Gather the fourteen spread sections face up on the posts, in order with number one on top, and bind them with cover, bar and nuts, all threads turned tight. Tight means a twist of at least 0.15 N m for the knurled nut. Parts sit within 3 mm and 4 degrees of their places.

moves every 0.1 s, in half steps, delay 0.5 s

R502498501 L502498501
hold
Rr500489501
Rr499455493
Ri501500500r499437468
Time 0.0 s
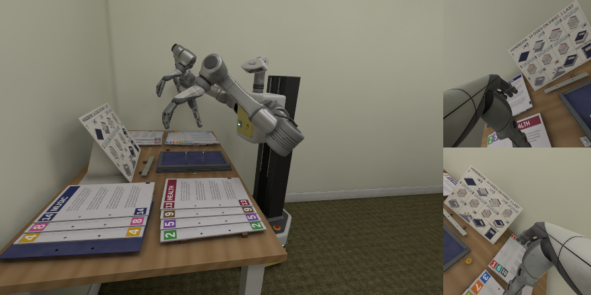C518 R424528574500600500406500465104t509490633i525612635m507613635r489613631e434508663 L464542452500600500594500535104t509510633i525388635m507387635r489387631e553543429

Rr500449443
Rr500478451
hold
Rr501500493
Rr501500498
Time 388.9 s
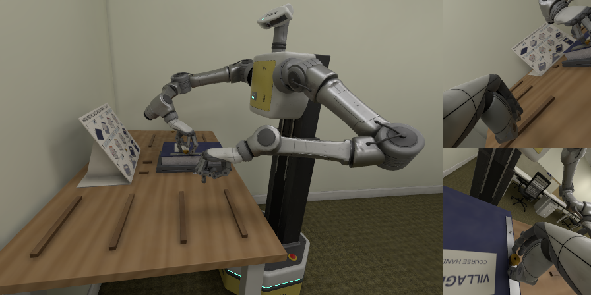C518 R460581488500600499598500479033t514526634i526575635m507575635r489543571e440510574 L488577407462593502593538495000t522453587i519448634m506453580r489457572e618537393

R500496503503388502500
R502498504500388503500
R500496503500390503500
R499496504500390503500
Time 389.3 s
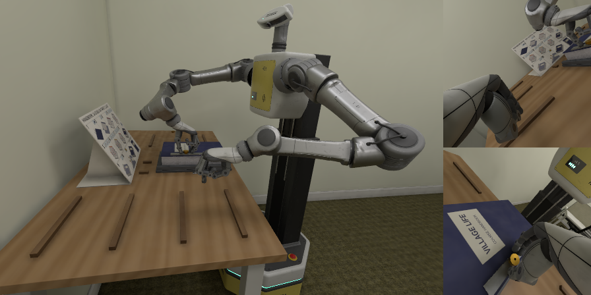C518 R461581488501600498581500559033t514526634i525575635m507575635r489544571e443507553 L488577407462593502592538495000t522453587i519448634m506453580r489457572e618537393

R499498504502388501500
R500498503502390501500
R502496501500390503500
R500496503500390503500
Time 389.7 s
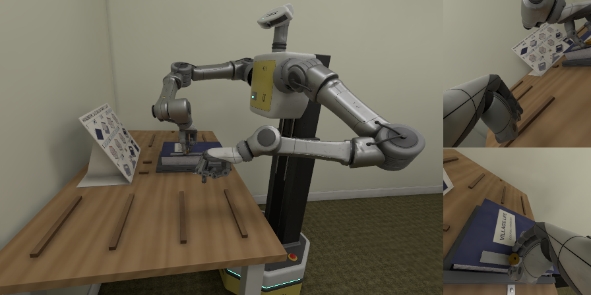C518 R461581489501600499511501599033t514526634i525575635m507575635r489544571e447499539 L489577407462593502592538495000t522453587i519448634m506453580r489457572e618537393

R499496502499392502500
R499496502500390500500
R500496503500390500500e492440537
R500496503498392499500
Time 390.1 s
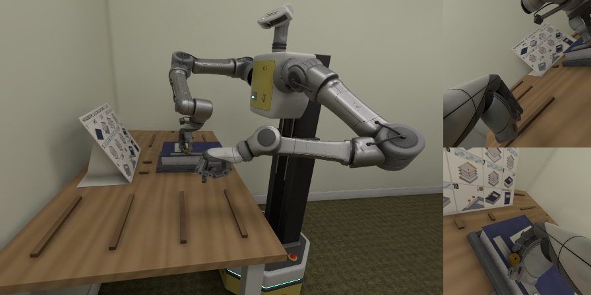C518 R461581489501600500433501575033t514526634i525575635m507575635r489544571e448488534 L488577407462593502592538495000t522453587i519448634m506453580r489457572e618537393

R502496501498392499500
R500498503497390500500e491452557
R500498503497398500500
R500496503498438499500
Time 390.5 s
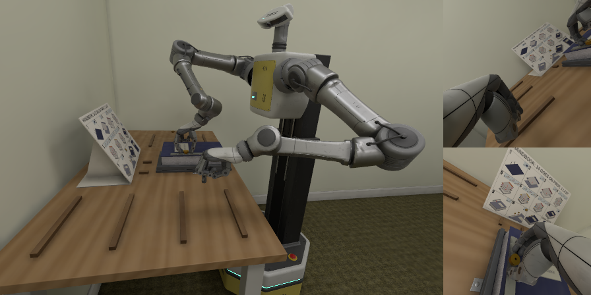C518 R460581489500600500401500511033t514526634i525575635m507575635r489544571e447475538 L489577407462593502592538495000t522453587i519448634m506453580r489457572e618537393

R500496503498478499500
hold
hold
hold
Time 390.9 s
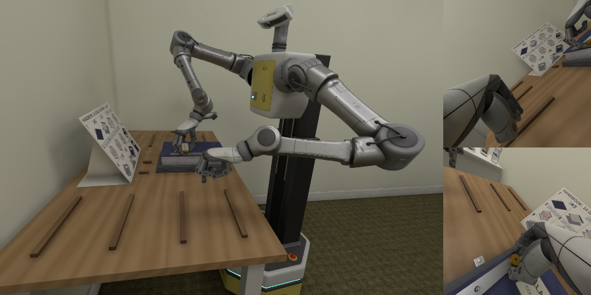C518 R460581489500600501432500427033t514526634i525575635m507575635r489544571e445464549 L488576407462593502592538495000t522453587i519448634m506453580r489457572e618537393

hold
Rt500501500m500498500
R502496501t501505500i500496500m500495500
Rt501508500i500493500m500492500
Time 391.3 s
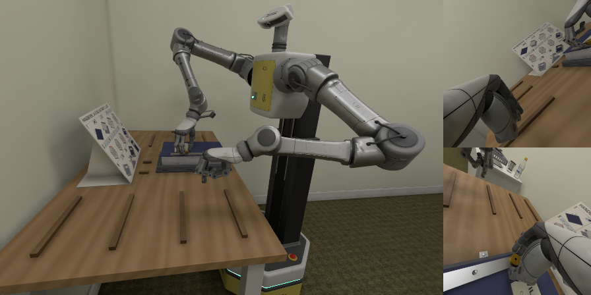C518 R460581489500600500447500415033t514526634i525575635m507575635r489544571e445460552 L489577407462593502592538495000t522453587i519448634m506453580r489457572e618537393

Rt502510500i500490500m500495500
Rt500501500i500496500m500495500
Rt500497500i500496500m500496500
Rt501515495i499494498m500493497r500500499
R500500503t504532488i498487495m499487493r500500497
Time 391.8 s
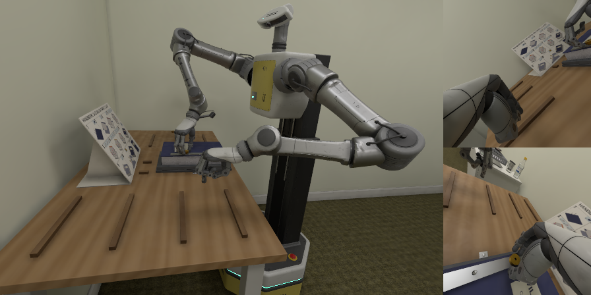C518 R460581488500600500446500416030t515527634i525574635m507573635r489544571e445460553 L488577407462593502592538495000t522453587i519448634m506453580r489457572e618537393

R500500503500508500500t505542481i497482492m499482490
R500498503500544500500t505541481i497482492r500500497
R499498502500582500500t505540481i497481492m499481490r500500497e501536466
R499498502500600500500t504538482i497483493r500500497
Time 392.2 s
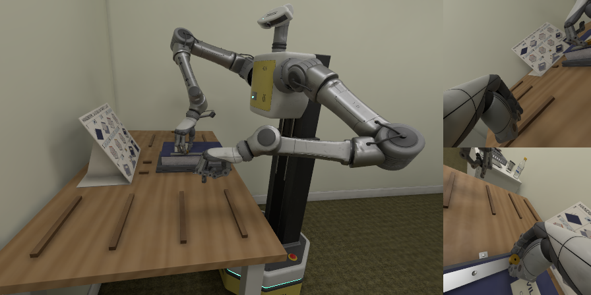C518 R460581488500600500446500416020t515530634i525566635m507566636r489544571e445460553 L488577407462593502592538495000t522453587i519448634m506453580r489457572e618537393

R500498503500598500500t503532486i498487495m498483492r500501497
R501498506502562501500t503533486i498487495r500501497
Rt503530488i499488496m499484493r500501497
Rt502526490i499490496m500486494r500501497
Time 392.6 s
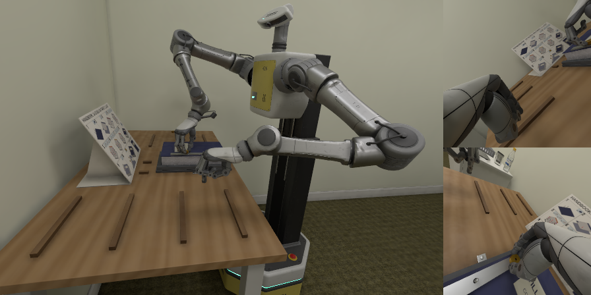C518 R461581488501600500429500430015t516534634i525564634m507566635r489544567e445462552 L489576407462593502592538495000t522453587i519448634m506453580r489457572e618537393

Rt502527490i498489496
Rt501525491i497490496r500501498
Rt501524491m500487494r500501499
Rt501524491
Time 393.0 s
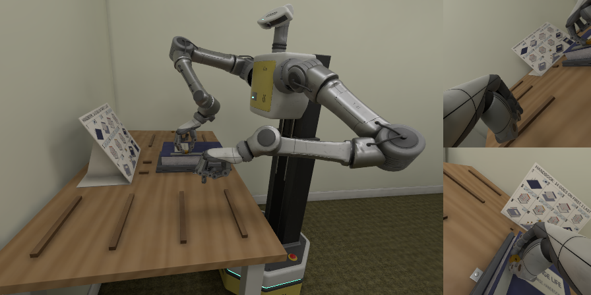C518 R460581488501600500402501478015t516534634i525564634m506566635r489545563e446471543 L488577407462593502592538495000t522453587i519448634m506453580r489457572e618537393

Rt501524491
R502498504500508500500t501526490i498489496m499486493
R502498504500546500500t501526490
R501498506500578500500t501526490m499485493e510536465
R502498504500558500500t501526490m500486494
R502498504500522500500t501527490i497488496m500488495
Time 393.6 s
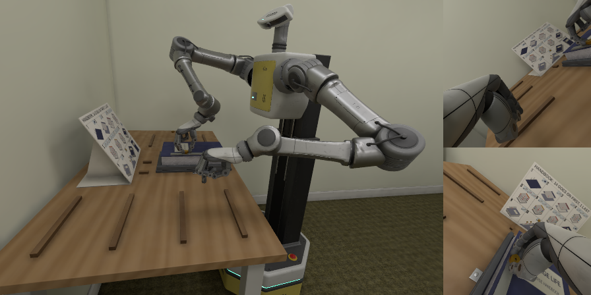C518 R460581488500600500402500478015t516534634i525564635m507567635r489546560e446471543 L488577407462593502592538495000t522453587i519448634m506453580r489457572e618537393

R502498504t501527490
Rt501526490
Rt501525490
Rt501524491
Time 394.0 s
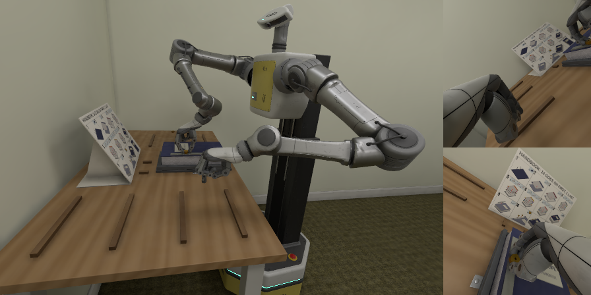C518 R460581489501600500400501510014t516535634i526564635m506565634r489546560e447475539 L488577407462593502592538495000t522453587i519448634m506453580r489457572e618537393

Rt500524491i497488495m500488495
Rt500524491
R502498504500508500500t500523491
R500498503500544500500t500523491
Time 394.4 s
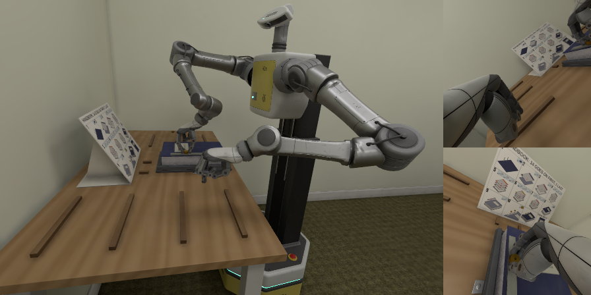C518 R461581489500600500402500520014t516535634i526565635m506566635r489546560e447476538 L488577407462593502592538495000t522453587i519448634m506453580r489457572e618537393

R500498503500582500500t500524491
R503498502500600500500t500525491
R503500502500596500500t500525491
R503498502500558500500t500525491
R503498502500520500500t500525491
Rt500525491
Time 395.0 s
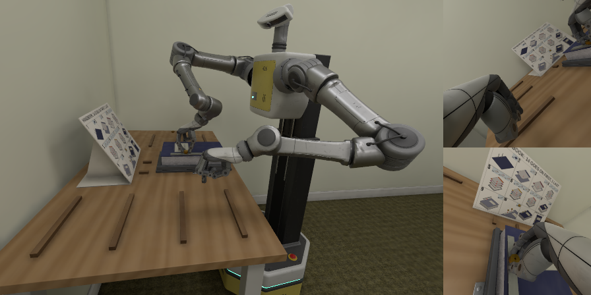C518 R460581489500600500406500533015t516535634i526565635m507566635r489546560e448478536 L489577407462593502592538495000t522453587i519448634m506453580r489457572e618537393

Rt500525491
Rt500525491
Rt500524491
Rt500524491
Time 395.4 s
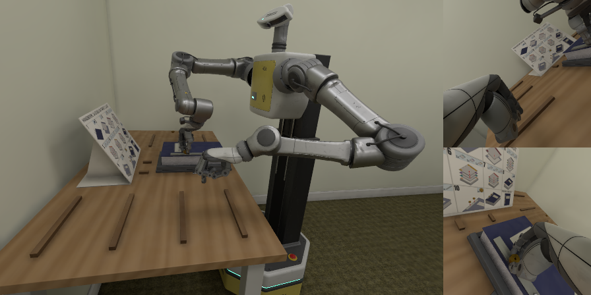C518 R460581488500600500443500582015t516535634i526565635m507566635r489546560e448488534 L488577407462593502593538495000t522453587i519448634m506453580r489457572e618537393

Rt500524491m499489495
R504498505500506500500t500524491
R505498504500544500500t500524491
R503498502498582499500t500525491
R503498502498600499500t500525490m500489495
R505498504500596500500t500525490e495536516
R505498504500560500500t500525490
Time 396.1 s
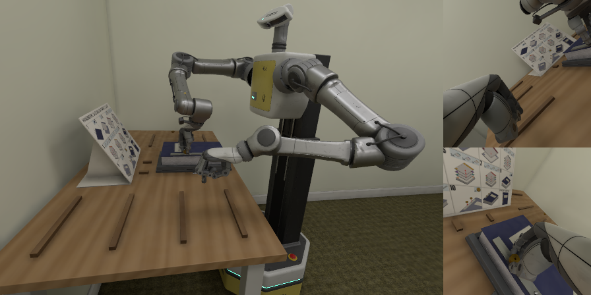C518 R460581488500600500445500583015t516535634i526565635m507566635r489546560e448488534 L488577407462593502592538495000t522453587i519448634m506453580r489457572e618537393

R503500502499522502500t500526490i497486495
Rt500527489m500491496
Rt500527490
Rt500527490
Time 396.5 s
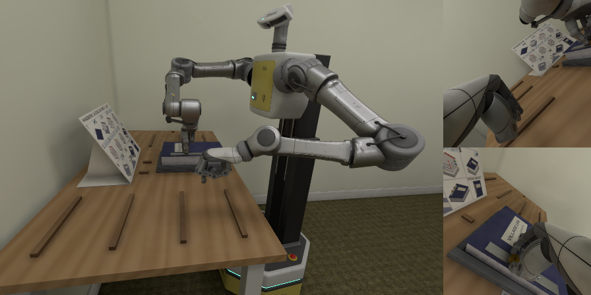C518 R460581488500600500493500600014t516535634i526565635m506565635r489546560e448495536 L488577407462593502592538495000t522453587i519448634m506453580r489457572e618537393

Rt500527490
Rt500526490m500492497
Rt500526490
R499498502500508500500t500526490m499493497
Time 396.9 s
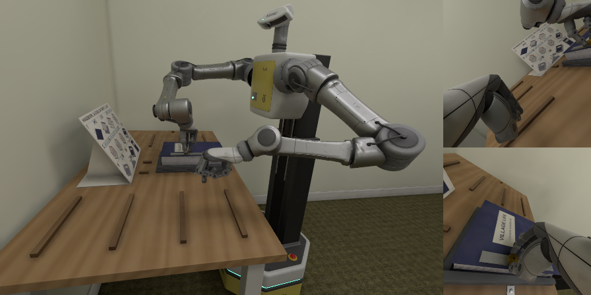C518 R461581488500600500520500598015t516534634i526566635m506564634r489546560e447497537 L489576407462593502592538495000t522453587i519448634m506453580r489457572e618537393

R499498502498544499500t500525490m499493497
R499500502497582500500t500525491
R499500504500600500500t500524491m500495498
R500500503500598500500t499524491
R503498502498562499500t499524491i496487495m500493497
Rt500524491m500491496
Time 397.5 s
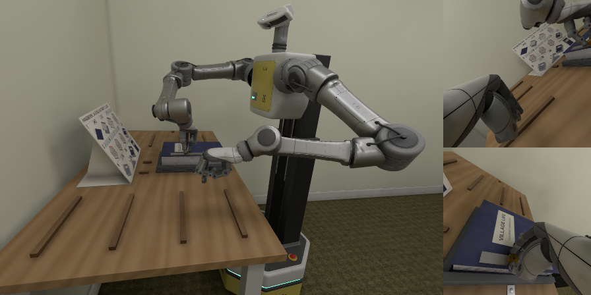C518 R461581488500600500526500597014t516534634i527566635m507563634r489546560e447498537 L489577407462593502592538495000t522453587i519448634m506453580r489457572e618537393

Rt500525491
Rt500526490m500492497
R502500504500502500500t500526490
Rt500526490
